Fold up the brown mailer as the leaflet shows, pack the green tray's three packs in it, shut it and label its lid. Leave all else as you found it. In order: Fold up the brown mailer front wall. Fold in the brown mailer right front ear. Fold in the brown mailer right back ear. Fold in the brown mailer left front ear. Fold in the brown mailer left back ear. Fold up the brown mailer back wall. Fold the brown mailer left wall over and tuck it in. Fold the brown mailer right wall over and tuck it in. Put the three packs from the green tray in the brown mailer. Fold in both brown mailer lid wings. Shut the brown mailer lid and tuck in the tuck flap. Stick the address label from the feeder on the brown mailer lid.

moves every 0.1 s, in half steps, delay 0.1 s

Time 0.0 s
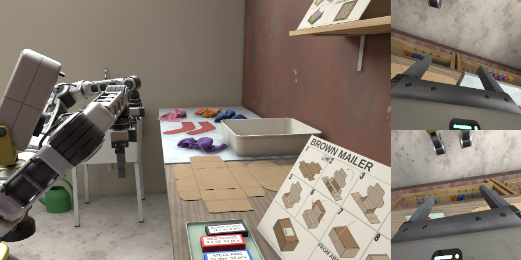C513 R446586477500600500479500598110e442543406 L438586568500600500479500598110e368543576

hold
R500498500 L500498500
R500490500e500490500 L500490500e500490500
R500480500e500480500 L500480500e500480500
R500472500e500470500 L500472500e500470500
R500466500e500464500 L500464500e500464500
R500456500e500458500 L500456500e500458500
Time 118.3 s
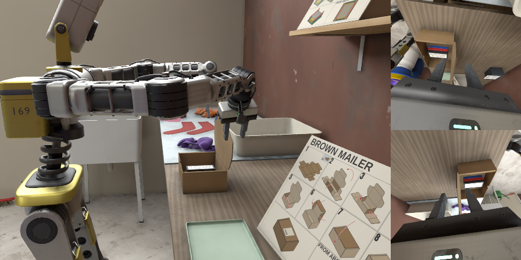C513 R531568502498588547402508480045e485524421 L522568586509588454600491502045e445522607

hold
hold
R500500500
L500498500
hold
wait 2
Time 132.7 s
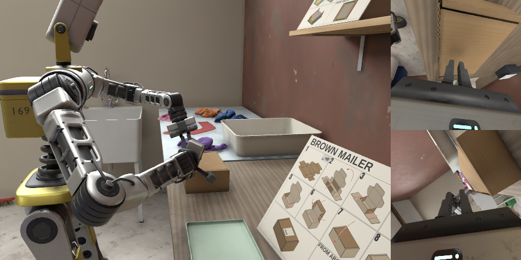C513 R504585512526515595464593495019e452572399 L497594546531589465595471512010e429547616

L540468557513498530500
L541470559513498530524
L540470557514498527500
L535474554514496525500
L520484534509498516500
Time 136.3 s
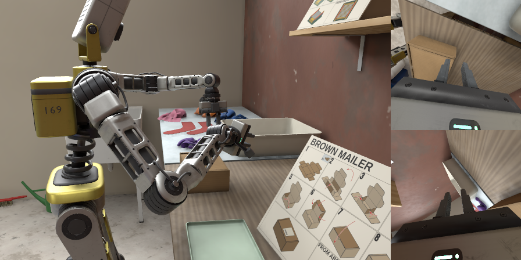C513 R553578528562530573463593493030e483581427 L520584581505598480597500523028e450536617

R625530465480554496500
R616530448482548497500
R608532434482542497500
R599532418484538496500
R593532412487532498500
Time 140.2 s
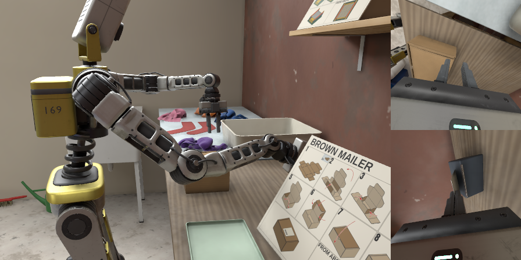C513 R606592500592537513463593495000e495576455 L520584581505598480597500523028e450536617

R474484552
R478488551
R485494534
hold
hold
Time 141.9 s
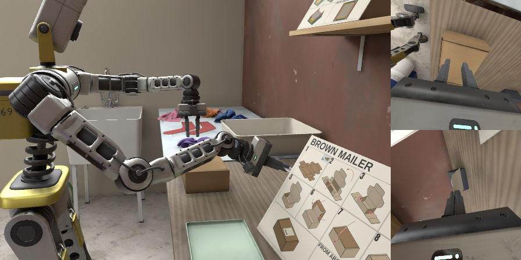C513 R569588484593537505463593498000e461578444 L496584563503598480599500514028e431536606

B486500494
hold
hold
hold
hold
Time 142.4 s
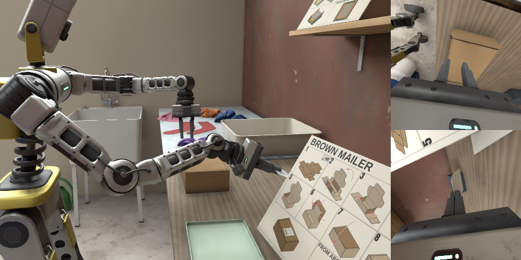C513 R564589481593538504462593499000e452577441 L492584560503598480599500513028e426536603

hold
R500502500
hold
hold
hold
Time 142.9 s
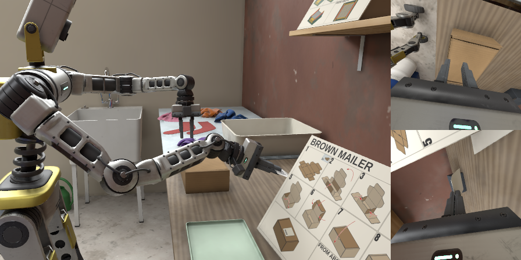C513 R564589481593537504463593499000e452577441 L492584560503598480599500513028e426536603

R479468521 L534472509
R454438543500498500500 L568454519
R439436560 L581488520
R432450564500498500500 L575536515
R427460570500496500500 L548540508500500500500
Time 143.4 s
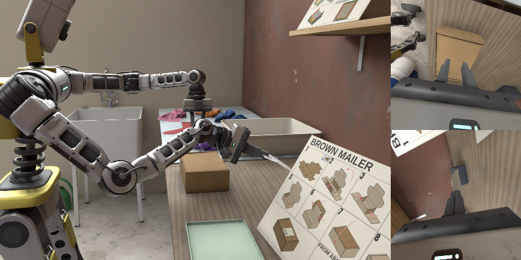C513 R554578490593537505463593498000e451579443 L505580563502598480599500513028e433533595

R423470571 L518518503
R420476574500498500500
R420482574500496500500
R421490572
R421494572500498500500
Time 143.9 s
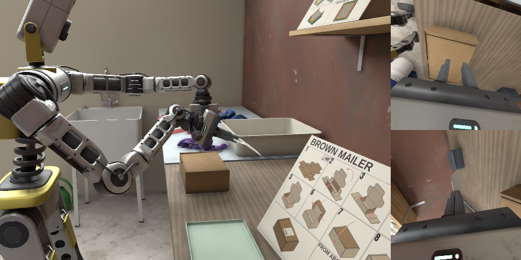C513 R533571509592537508463593497000e445583452 L509584564503598480599500513028e437534589

R419500572500496500500
R419508572
R421518570500498500500
R423528569500496500500
R431546562
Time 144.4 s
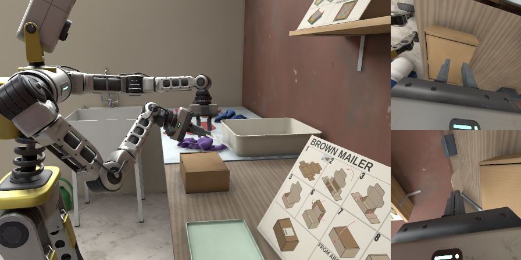C513 R511573529592537510463593496000e437586463 L509584564503598480599500513028e437535589

R442556551
R466538531
R488514510
hold
hold
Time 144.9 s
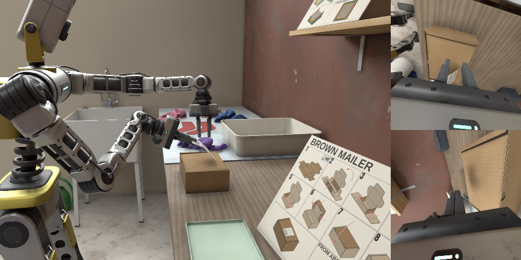C513 R501581538592537511463593496000e430588468 L509584564503598480599500513028e437535589

hold
hold
L501500502
hold
hold
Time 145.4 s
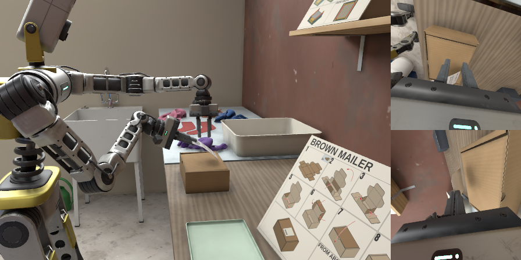C513 R501581537592537511463593496000e430589468 L510584564503598480599500513028e437535589

hold
R498520501500498500500 L503508474
R498542501 L507516446
R496552499 L509520433
R494548500 L510520436500498500500
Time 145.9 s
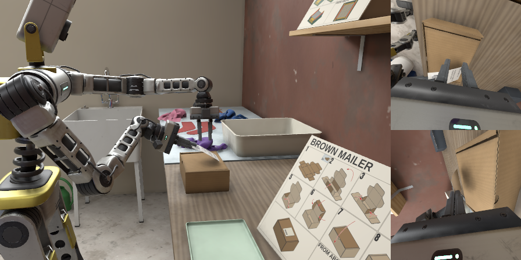C513 R501587538592537512463593495000e429590467 L510586557503598480599500513028e439536587

R490548501 L509528441
R489546499500498500500e501506483 L509534445e513510467
R491536498e511502482 L508542450e512512469
R495522497e513498488 L506544457
R496510499 L503540474
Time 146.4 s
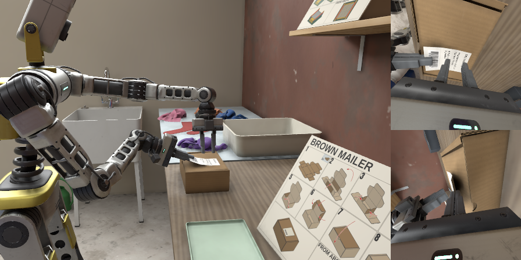C513 R498598537592537513463593495000e428592463 L513595542503598480599500514028e443539577

L502530491
L500524500
R500498500500500500512 L501520502
R500492500
R496492499
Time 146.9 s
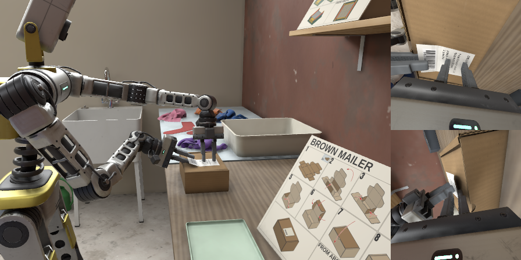C513 R498599537592537513464593495012e428591462 L513601539503598479599500514028e443542574

R480488498
R468486497 L498514501
R463486494
R462484491499500502510 L498512501
R468474462 L498500501
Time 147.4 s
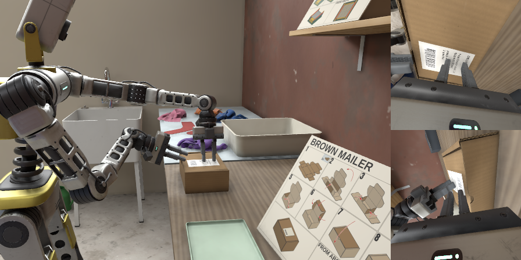C513 R491595536592537513463593495017e426593461 L513601539503598480599500514028e443542574

R477462430500500506512 L492488500
R496462411498502515500 L463486496
R512468407496502522513 L437492492
R524472407495500526500e525496457 L448508495
R528474406496500528513 L480514498
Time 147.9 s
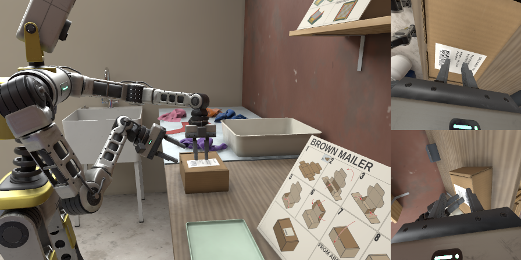C513 R489587516586549512451587493047e425596451 L504600538503598480599500514028e440543582

R530474405497500530500 L499516498
R526476413496500528500 L502514499
R516484447497500518500 L500510500
R507496481 L499504502500500500503
L497474509
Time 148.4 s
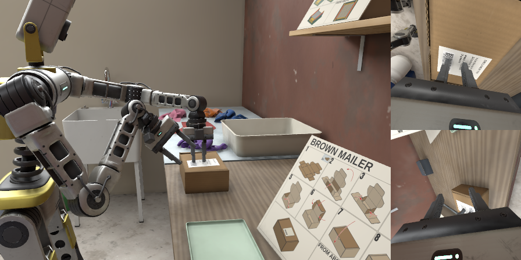C513 R494581496573567511433574491060e432593443 L504602538503598480599499514028e439544584

L496442522501500502511
L492432542e489462533
L485444563500500500510
L483454576
L481456577498500501510
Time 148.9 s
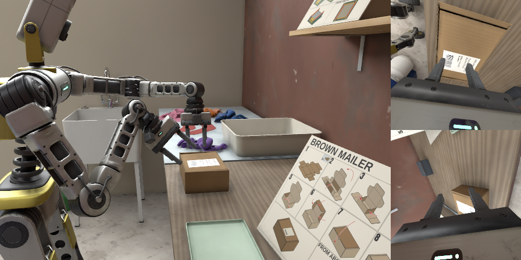C513 R495581496573567510434574491060e432593443 L501588549503598480599499514050e436538591

L481456577
L484460572
L490476545
hold
R500500500
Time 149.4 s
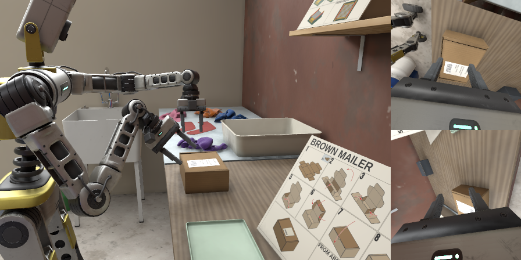C513 R495581497574567510434574491060e432593443 L497579565503598479599500514060e428534601

hold
hold
hold
L500500500
hold
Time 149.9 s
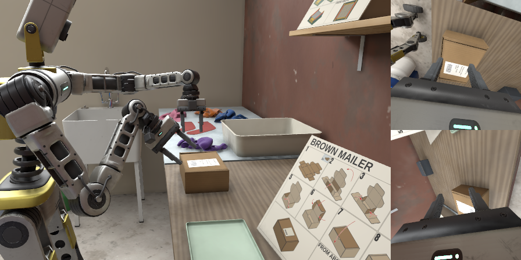C513 R495581497574567510434574491060e432593443 L497579565503598479599500514060e428534601

hold
hold
hold
hold
hold
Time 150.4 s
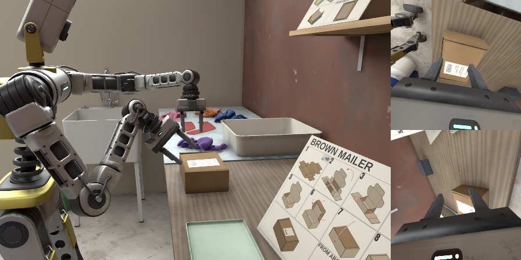C513 R495581497574567510434574491060e432593443 L497579565503598479599500514060e428534601

done
